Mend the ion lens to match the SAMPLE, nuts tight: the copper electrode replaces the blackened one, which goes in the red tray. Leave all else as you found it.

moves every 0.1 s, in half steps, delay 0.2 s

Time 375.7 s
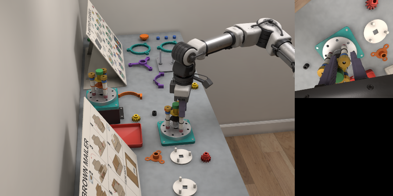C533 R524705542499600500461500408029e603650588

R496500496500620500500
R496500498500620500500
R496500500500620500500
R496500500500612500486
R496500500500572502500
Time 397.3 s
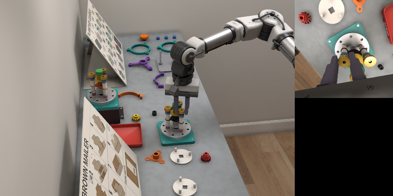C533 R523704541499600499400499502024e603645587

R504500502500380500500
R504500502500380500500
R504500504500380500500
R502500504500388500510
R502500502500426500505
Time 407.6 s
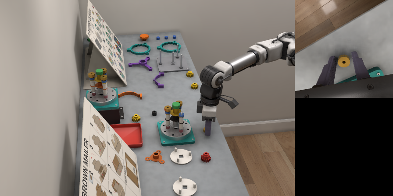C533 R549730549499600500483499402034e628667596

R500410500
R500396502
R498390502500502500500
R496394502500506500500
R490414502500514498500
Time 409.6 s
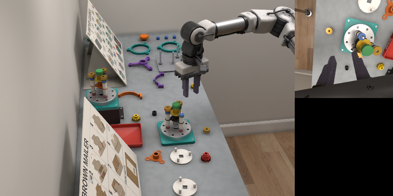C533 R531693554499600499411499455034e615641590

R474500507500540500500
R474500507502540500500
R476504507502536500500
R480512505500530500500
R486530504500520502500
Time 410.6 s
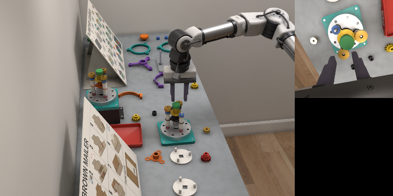C533 R522702556499600500400499498034e608643588

R500514500
hold
hold
hold
R500500500500534500495
R502500500500570500500
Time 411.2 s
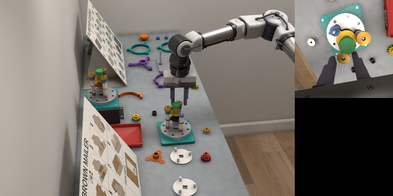C533 R522705556499600499400499498034e608644588

R504498500500590500500
R504500498500590500500
R504500498500590500500
R504500498500590500500e502498500
R502500498500592500500
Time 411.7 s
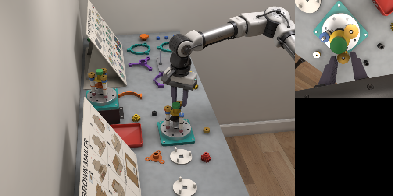C533 R523705556499600500418499557029e608639587

R502500498498586500486e502498500
R500500498500556500500
R500498500500514500500
R500498502500456500500
R498498502500410500500
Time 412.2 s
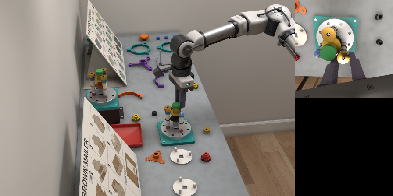C533 R523705556499600500468500595024e609638587

R498498502500386500500
R496498502500382500500
R496498502500380500500
R496498500500380500500
R496498500500380500500
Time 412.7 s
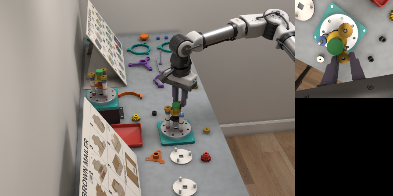C533 R522705556499600500409499542023e608645589

R496498498500388502510
R498498498500426502506
R500500498500476500500
R502500500500540500500
R502500502500590500500
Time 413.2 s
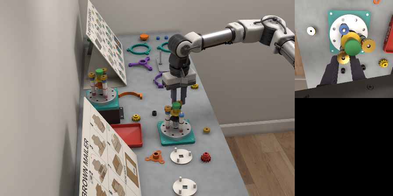C533 R522705556499600500408499460033e607650590

R504500502500616500500
R506500500500620500500
R504500498500620500500
R504500498498620500500
R504500496498620500500
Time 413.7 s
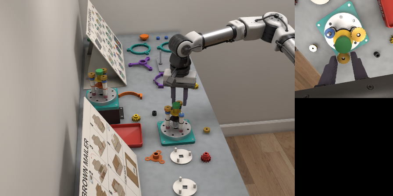C533 R522705556499600500408499539029e608644589

R504500496500612500485
R502500498500572500500
R500500500500522500500
R498500502500458500500
R498500502500412500500
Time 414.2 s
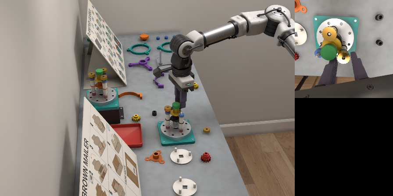C533 R523705556499600500467500594029e609639587

R496500502500386500500
R496500502500380500500
R496500502500380500500
R496500500500380500500
R496500498500380500500
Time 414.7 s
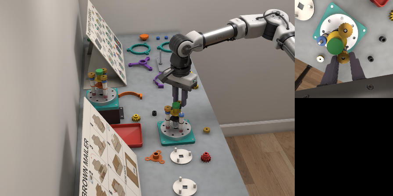C533 R522705556499600500409499541023e608646589

R496500498500388502510
R498500498500426502506
R500500498500476500500
R502500500500540500500
R504500502500590500500
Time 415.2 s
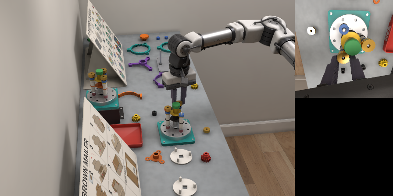C533 R521705556499600500408499460029e607650590

R504500502500616500500
R506500498500620500500
R504500498500620500500
R504500498500620500500
R504500498498620500500
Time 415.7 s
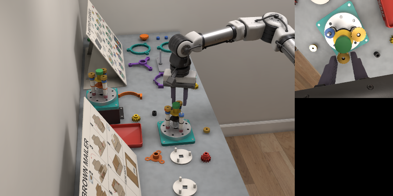C533 R522705556499600500408499539029e608644589

R502500496498612500485
R502500498500574500500
R500500500500522500500
R500500500500458500500
R498500502500410500500
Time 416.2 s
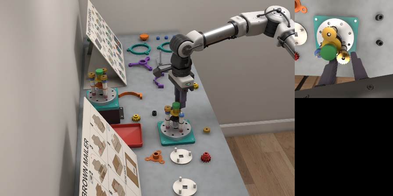C533 R523705556499600500468500595029e609640587

R496500502500386500500
R496500502500380500500
R496500502500380502500
R496500500500380502500
R496500500500380502500
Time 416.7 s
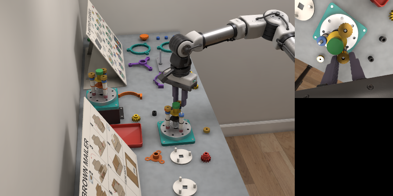C533 R522705556499600500409499542023e608646589

R496500498500388500510
R498500498500426500506
R500500498500476502500
R502500500500540502500
R504500502500590500500
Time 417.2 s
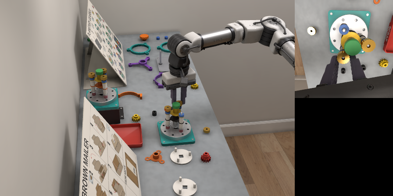C533 R522705556499600499408499460033e607650590

R504500502500616498500
R504498500500620498500
R504500498500620500500
R504500498500620500500
R504500496500620500500
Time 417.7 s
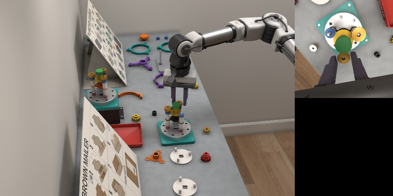C533 R522705556499600500408499539029e608645589

R502498496500612500485
R502500498500572500500
R500500500500522500500
R500500502500458500500
R498500502500412500500
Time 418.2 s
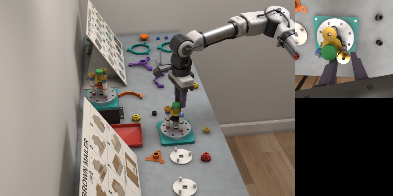C533 R523705556499600500467500594029e608640587

R498500504500386500500
R496500502500380500500
R496500502500380500500
R496500500500380502500
R496500500500382502500
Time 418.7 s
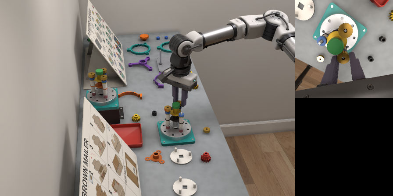C533 R522705556499600500409499541023e607646589

R496500498500388500510
R498500498500426500506
R500500498500468500500
hold
R500500500
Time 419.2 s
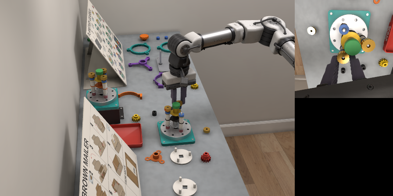C533 R521705556499600500408499460023e606650590

hold
hold
hold
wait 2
R502500500500546500500
R504500502500592500500
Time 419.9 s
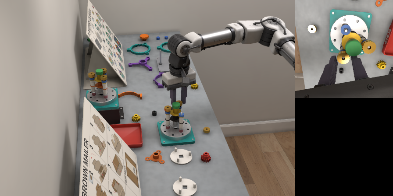C533 R521705556499600500409499459029e606650590

R504500502500618500500
R504500500500620500500
R504500498500620500500
R504500498500620500500
R504500496498620500500
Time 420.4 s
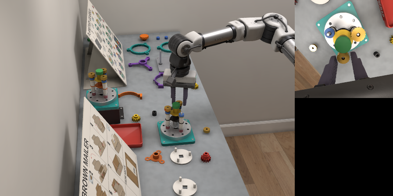C533 R522705557499600500408499539029e608645589

R504500496500612500485
R502500498500572500500
R500500500500522500500
R498500502500460500500
R498500504500412500500
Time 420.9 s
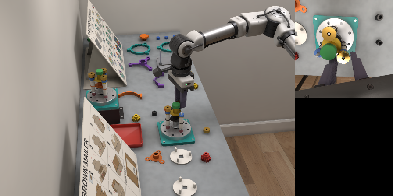C533 R523705556499600500467500594024e608640587

R496500504500386500500
R496500502500380500500
R496500502500380502500
R496500500500380502500
R496500500500380500500
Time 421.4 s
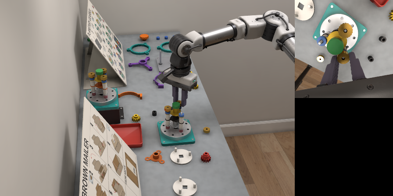C533 R522705556499600500409499542024e608646589

R496500500500388500510
R498500500500426500506
R500500500500476500500
R502500500500540500500
R502500500500590500500
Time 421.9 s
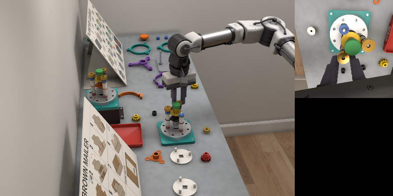C533 R522705557499600500408499460033e606651590

R504500500500616500500
R504500500500620500500
R506500498500620500500
R504498498500620500500
R504500496500620500500
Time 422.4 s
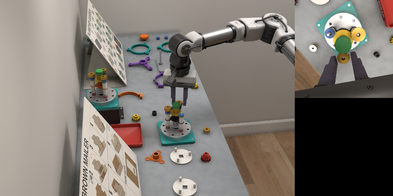C533 R522705557499600500408499539030e608645589

R502500496500612500485
R502500498500572500500
R500500500500522500500
R500500502500458500500
R498500502500412500500
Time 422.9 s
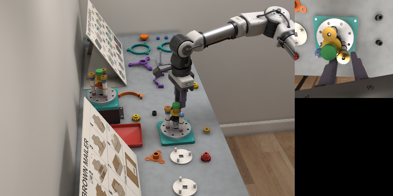C533 R523705556499600500467500594030e608640588

R496500504500386500500
R496500502500380500500
R496500502500380500500
R496500500500380500500
R496500500500382500500
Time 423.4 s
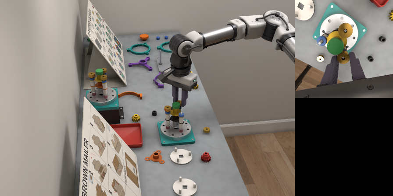C533 R522705556499600500409499541024e608647589

R496500498500388500510
R498500498500426500505
R500500500500476500500
R502500500500540500500
R504500502500590500500
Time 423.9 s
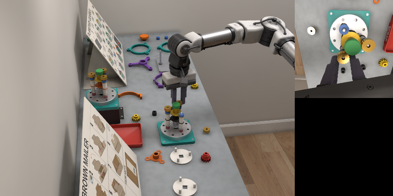C533 R521705556499600500408499460031e606651590

R504500500500614500500
R504500500500620500500
R504500498500620500500
R504498498500620500500
R504498496498620500500
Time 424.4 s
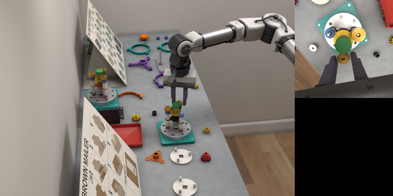C533 R522705556499600500408499539029e608645589

R504500496500612500486
R502500498500574500500
R500500500500522500500
R498500502500458500500
R498500504500410500500
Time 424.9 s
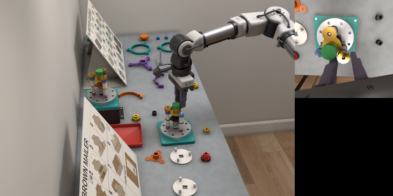C533 R523705556499600500468500595028e608640588

R496500504500386502500
R496500502500382502500
R496500502500380500500
R496500500500380500500
R496500500500380500500
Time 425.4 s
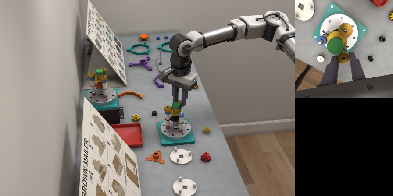C533 R522705556499600500409499542024e608647589

R496500500500388500510
R498500498500426502505
R500500500500476502500
R502500500500540500500
R504500500500590500500
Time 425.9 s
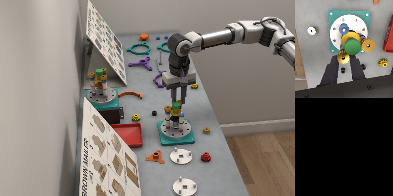C533 R521704556499600500408499460024e607651590

R504500500500616500500
R504500500500620500500
R504500498498620500500
R504500498500620500500
R504500498500620500500
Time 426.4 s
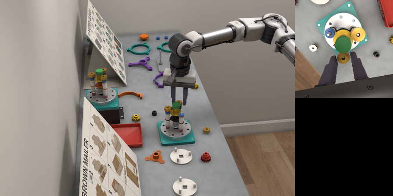C533 R522705556499600500408499539029e608646589

R504500496500612500486
R502500498500574500500
R500500500500522500500
R498500502500458500500
R498500502500410500500
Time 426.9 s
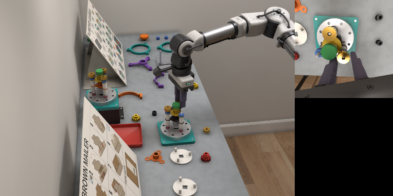C533 R523705556499600500468500595029e608641588

R496500504500386500500
R496500502500382500500
R496500502500380502500
R496500500500380500500
R496500500500380500500
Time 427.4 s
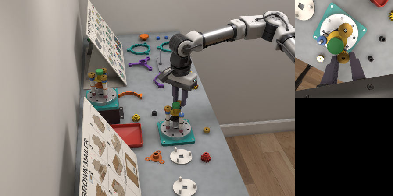C533 R522705556499600500409499542024e608647589

R496500498500388500510
R498500498500426500505
R500500500500468500500
R500500500
hold
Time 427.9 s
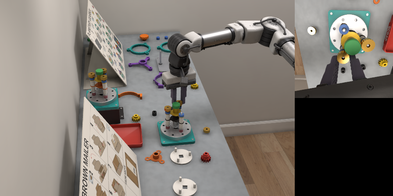C533 R521704556499600500408499460024e606651590

hold
hold
hold
R502500500500548500500
R504500500500594502500
R504500502500618500500
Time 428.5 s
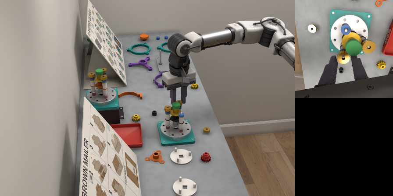C533 R522705556499600500405499468029e606651590

R504500500500620500500
R504500498498620500500
R506500498500620500500
R504500498500620500500
R502500496500612500486
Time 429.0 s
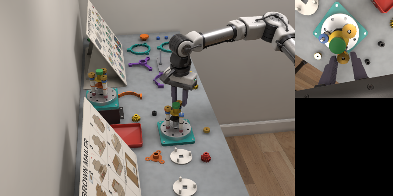C533 R523704556499600500425499566029e608645589

R500500496500574500500
R502500498500522500500
R500500502500458500500
R498500504500410500500
R498500504500386500500
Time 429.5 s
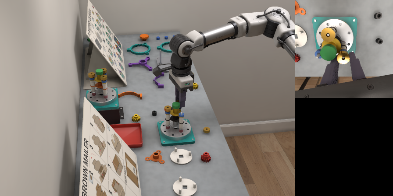C533 R523705556499600500458499591024e608642588

R496500504500380500500
R496500502500380500500
R496500502500380500500
R496500500500382500500
R496500500500388500510
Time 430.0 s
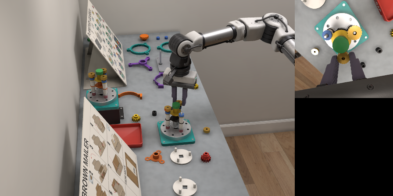C533 R522704556499600500401499512024e607648589

R498500500500426500505
R500500500500476500500
R502500500500540500500
R504500502500588500500
R504500500500614500500
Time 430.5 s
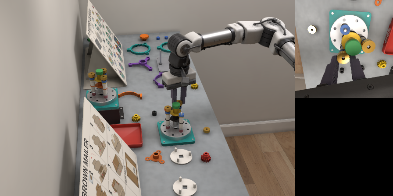C533 R522704556499600500405499470034e607651590

R504500500500620500500
R504500498500620500500
R504500498500620500500
R504500496500620500500
R504500496500614500486
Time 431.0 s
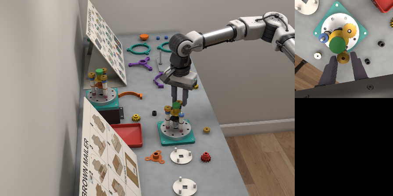C533 R523704556499600500424499565029e608645589

R502500498500574500500
R500500500500522500500
R498500502500458500500
R498500504500410500500
R496500504500386500500
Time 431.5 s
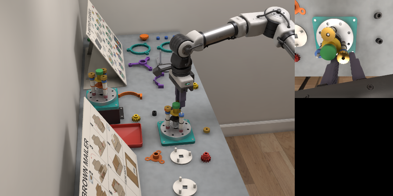C533 R523704556499600500458499591024e608642588

R496500502500382500500
R496500502500382500500
R494500500500380500500
R494500500500380500500
R496500498500388500510
